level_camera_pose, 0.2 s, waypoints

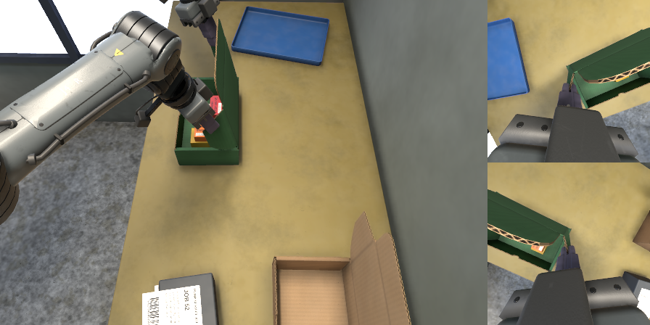R -72 604 456, 35 93 13, 59 -11 -80, 2. L -75 604 729, 35 93 -12, -57 11 -82, 2. Base. Camera 800, 0 86 51, 100 0 0
R482651364535593513559489420002 L481651432535593488443511418002 B500500500

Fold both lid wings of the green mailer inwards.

R480652365540591510544490411000 L479652431540591491458510410000
